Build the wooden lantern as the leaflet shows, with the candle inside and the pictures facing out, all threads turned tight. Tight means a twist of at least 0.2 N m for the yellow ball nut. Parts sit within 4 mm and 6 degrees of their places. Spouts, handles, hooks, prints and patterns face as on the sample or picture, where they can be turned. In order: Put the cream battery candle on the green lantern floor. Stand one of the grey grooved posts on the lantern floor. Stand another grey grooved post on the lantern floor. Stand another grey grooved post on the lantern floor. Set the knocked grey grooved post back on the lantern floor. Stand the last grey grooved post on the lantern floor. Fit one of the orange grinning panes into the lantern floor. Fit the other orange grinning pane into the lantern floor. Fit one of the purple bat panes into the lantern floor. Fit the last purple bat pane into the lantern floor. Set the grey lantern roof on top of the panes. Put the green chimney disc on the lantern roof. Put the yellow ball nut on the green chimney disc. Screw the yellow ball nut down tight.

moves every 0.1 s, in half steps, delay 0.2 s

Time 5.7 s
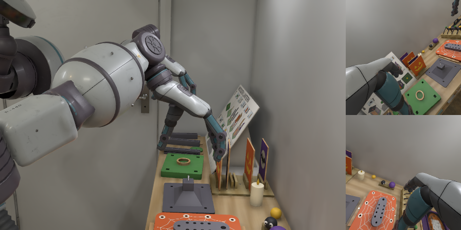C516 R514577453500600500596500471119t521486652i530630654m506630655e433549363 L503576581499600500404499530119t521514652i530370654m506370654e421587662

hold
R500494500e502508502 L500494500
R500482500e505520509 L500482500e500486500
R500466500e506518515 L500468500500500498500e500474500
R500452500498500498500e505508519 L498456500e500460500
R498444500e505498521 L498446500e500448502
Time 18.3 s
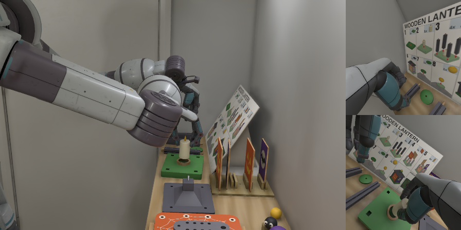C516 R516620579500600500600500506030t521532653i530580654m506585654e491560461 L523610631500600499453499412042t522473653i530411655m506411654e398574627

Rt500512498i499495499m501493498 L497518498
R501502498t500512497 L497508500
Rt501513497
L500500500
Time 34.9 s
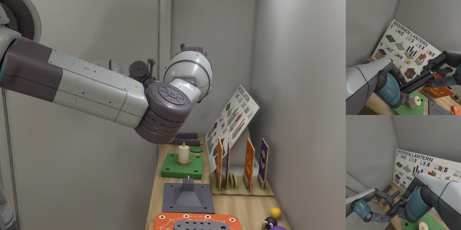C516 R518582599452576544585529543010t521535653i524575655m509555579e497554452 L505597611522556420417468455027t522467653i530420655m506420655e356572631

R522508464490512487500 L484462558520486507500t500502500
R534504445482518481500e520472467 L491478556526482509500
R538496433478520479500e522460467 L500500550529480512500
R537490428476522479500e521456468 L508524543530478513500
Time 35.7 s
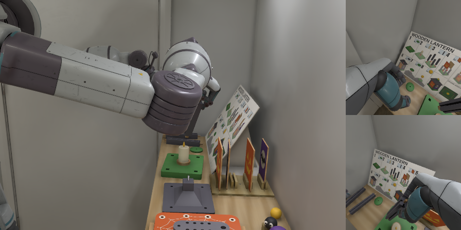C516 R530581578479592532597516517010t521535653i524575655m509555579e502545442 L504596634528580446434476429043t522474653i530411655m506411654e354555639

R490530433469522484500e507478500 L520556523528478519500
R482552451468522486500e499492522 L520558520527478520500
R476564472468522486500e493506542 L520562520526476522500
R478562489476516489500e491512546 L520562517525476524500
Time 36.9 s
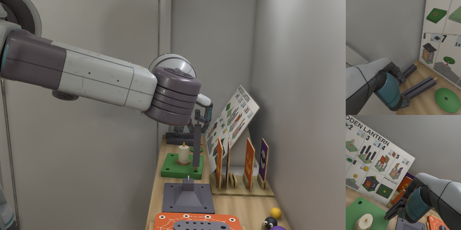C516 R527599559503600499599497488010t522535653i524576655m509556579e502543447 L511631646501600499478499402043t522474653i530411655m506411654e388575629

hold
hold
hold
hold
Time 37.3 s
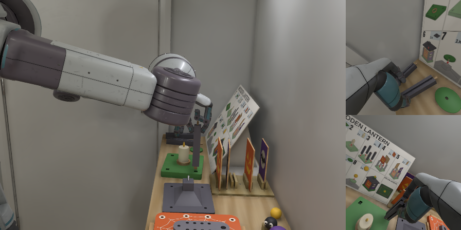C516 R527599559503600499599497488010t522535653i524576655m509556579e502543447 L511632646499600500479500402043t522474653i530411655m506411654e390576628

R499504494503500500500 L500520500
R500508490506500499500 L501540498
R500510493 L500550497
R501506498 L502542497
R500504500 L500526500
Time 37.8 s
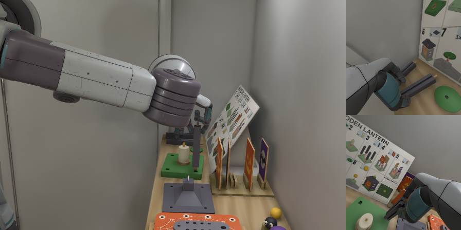C516 R527600558503600501599497488010t522535653i524576655m509556579e502544445 L511636646499600500479500402043t522474653i530411655m506411654e390577626

hold
R500506500
R500510500
R498512499
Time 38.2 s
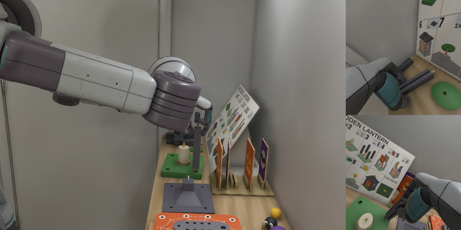C516 R527601558503600502599497488010t522535653i524576655m509556579e502545445 L512642646499600500479500402043t522474653i530411655m506411654e390579625

R500508500
R500508500
R500508500
hold
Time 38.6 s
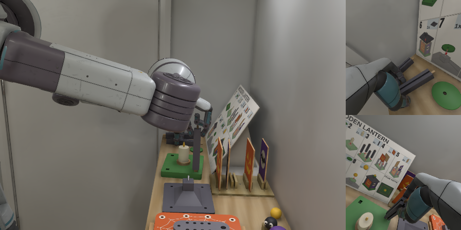C516 R527602558503600502599497488010t522535653i524575655m509556579e502546445 L512642646500600500479500402043t522474653i530411655m506411654e390579625

hold
R500512500t502520495i503481494
R500518500500502500500t503522494i504479493
R500522500500504500500i504479492
R501524498499506502500
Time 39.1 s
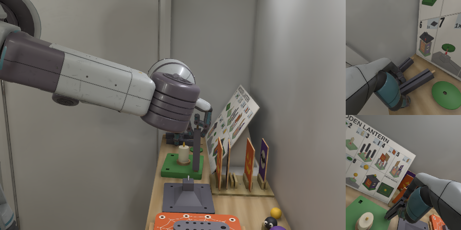C516 R527603558503600502599497488010t522535653i524575654m509556579e501546445 L511642646499600500479500402043t522474653i530411655m506411654e390580625

R501528498
R503528500499504502500
R503524500
R501522498t502522493
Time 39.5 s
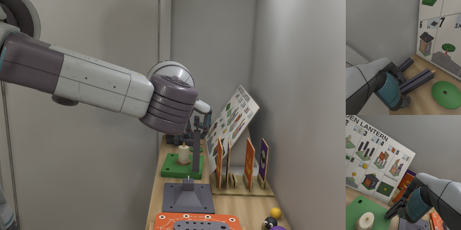C516 R527605558503600502599497485010t521536653i525575654m509556579e501548446 L511642645499600500479500402043t522474653i530411655m506411654e390580625

R500522500
hold
hold
R500510500t502516496i502484495e501496498 L503500500t500498500i500503499m500501500
R500500500t501506499i501494499e503490500 L501498498t500495500i500507499m500505500
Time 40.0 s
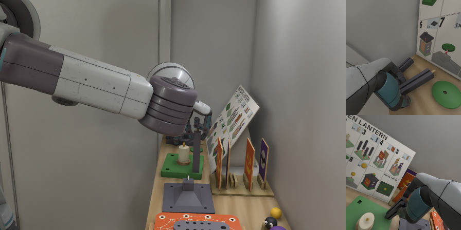C516 R527605558503600502599497483009t521536652i525575654m509556579e500548446 L511642645499600500479500402043t522474653i530411655m506411654e390580625

R500500500t500499500i500499500 Li500506500
R500500500i500500499 Lt499496500m500505500
Ri500500499 L500498500t499497500i500504500m500505500
R500496500t500499500i500501500 Lt500497500i500505500m500505500
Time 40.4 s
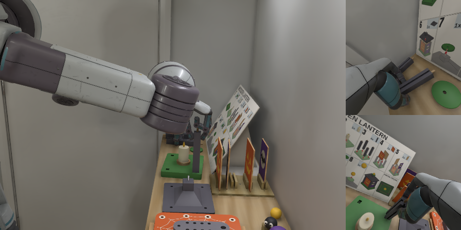C516 R527605558503600502599498483012t521534653i525577655m509556579e501547446 L511642645499600500479500402033t522469653i530417655m506415654e390580625

R500472500t500497500i500502500 Lt500497500i500505500m500505500
R500444500503498500500t501493500i499509500m500499504 Lt500496500i500505500m500505500
R500424500508494503500t501490500i498513500m500498508e513466482 Lt500496500i500505500m500505500
R500422503512488507500t500489500i497514500m500498509e514468468 Lt500501500i500500499m500502500
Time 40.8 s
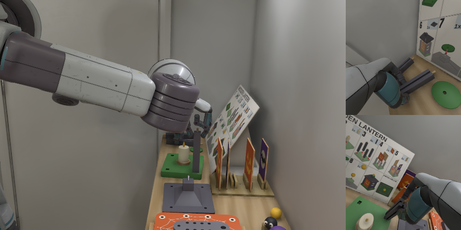C516 R527601558503600502599497484015t520532652i525579654m509556579e501546446 L511642645500600500479500402024t521466653i530422655m506421654e390579625

R502430514520480510500t500489500i498512500m500500509e512480464 Lt501492498i500505498m500502499
R500444530525476514500t500493501 L500498500t501482495i499511496m500504497
R499460544526476515500t500497500m500500504 L500484500498502499500t502475493i499515496m500506497
R497470558526476515500 L499464502496504495500t502477493i499515495
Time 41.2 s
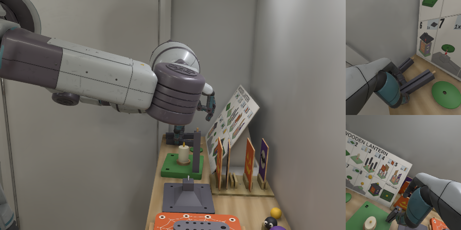C516 R527585561497599513600504494036t521519653i522596654m509554590e504540441 L511642645500600500479500402022t522466653i530423654m506423654e390579625

R496478562525474516500 L496452502491510488500m500507497e465468526
R496484565526474519500 L494446498484516481500
R498484566526474519500 L493442490480520477500
R498486566524476521500e492520524 L490446480480522477500
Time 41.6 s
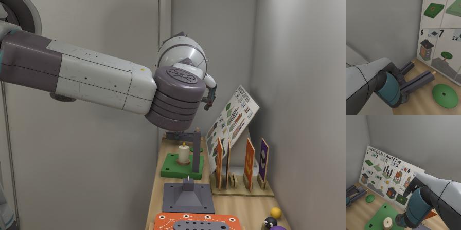C516 R526579573482594528598514514038t521518653i522598654m509554593e503542439 L511634645505600496473497404020t521464653i529424654m506423654e386576628

R500482567523476522500e493512530 L490450473478522476500
R499480564522476521500 L491454466477522478500
R499482552517480518500 L492460461476522479500
R500486537513486512500 L491462458473522480500
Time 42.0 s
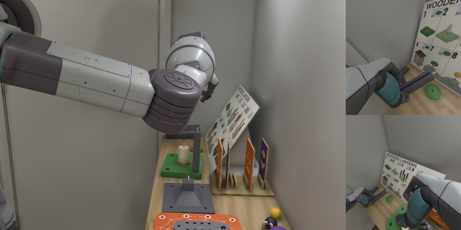C516 R524574588462584538590525535038t521518653i522598654m509554593e502545444 L510623640520596479458489410020t521464653i529424654m505423654e373568634

R500492520508494509500 L490464457473522480500
R498496509505498504500 L489466454473522482500
L489468454473522482500e464470511
L491470456470522483500
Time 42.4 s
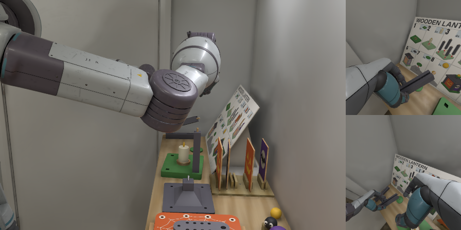C516 R524571594452578540584530544038t521518653i522598654m509554593e500547450 L508615630527587459442481421020t521464653i529424654m505423654e363561638

R502502501 L492470457469522484500
L493466460471522486500
L494462461470522487500
L493464462471522488500
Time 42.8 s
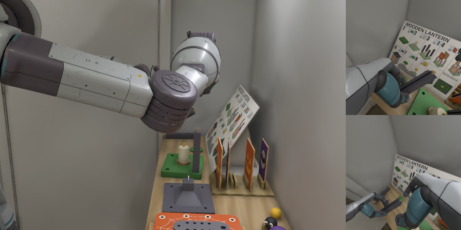C516 R524571595452578540584529545038t521518653i522598654m509554593e500547451 L506607619528573438428473436020t521464653i529424654m505423654e356556639

L494470468476518492500
L497478478482512494500
L498486489488508496500
L499496494
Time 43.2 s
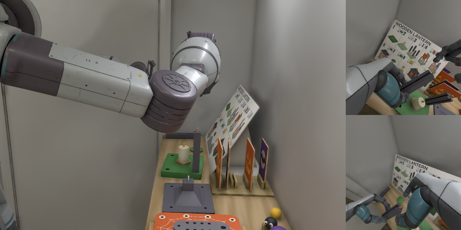C516 R524571595452578540584529545038t521518653i522598654m509554593e500547451 L505599611523559423418469451020t521464653i529424654m505423654e355559638

hold
hold
hold
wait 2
R496518499502502504500t501504500i500497500
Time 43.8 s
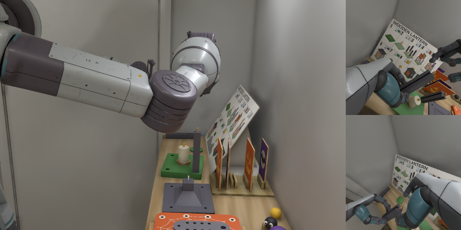C516 R524571595452578540584529545038t521518653i522598654m509554593e500547451 L505598610522556420417468455020t521464653i529424654m505423654e355561637

R489536502507504508500t501506500i500495500
R482544507
R479536514t500504500i500496500
R478530519i500496500
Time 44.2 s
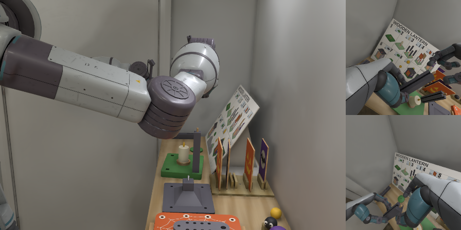C516 R522576595450575543584531544032t522522653i522594654m509554593e499550450 L505598610522556420417468455020t521464653i529424654m505423654e355561637

R480532517t499502500i500496500
R489520512t500503500i501496500
Ri500496500
Rt500503500i500496500
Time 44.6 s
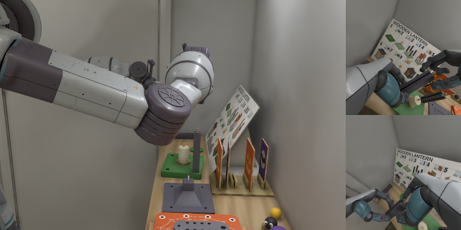C516 R518582599450575543584531544027t521525653i522590654m509554593e497555452 L505598610522556420417468455020t521464653i529424654m505423654e355561637

Rt500503500i500497500
Ri501496500
Rt500503500 Lt501478493m501507498
Rt500503500i500497500
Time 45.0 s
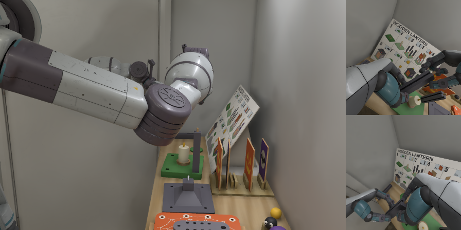C516 R518582599450575544584531544021t522528653i523585654m509554593e496556452 L505598610522556420417468455020t521464653i529424654m505423654e355561637

Rt500503500i500497500
Rt500503500i500497500
Rt499503500i500497500
Rt499503500i500497500
Rt500498500i500497500
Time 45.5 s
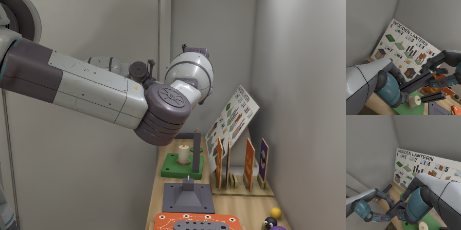C516 R518582599450575544584531544016t522531653i523581654m509554593e496556452 L505598610522556420417468455020t520464653i529424654m506423654e355561637

Ri500496500
Ri500496500
Ri500496500
Ri500496500
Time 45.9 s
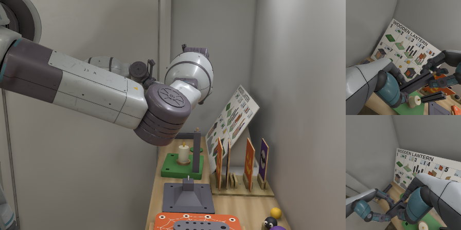C516 R518582599450575544584531544015t521531653i523577655m509554593e496556452 L505598610522556420417468455020t520464653i529424654m506423654e355561637

Ri501496500
Rt500505500i500497499
Rt501512498i502492497m500500497
Rt501518496i502487495m500499496
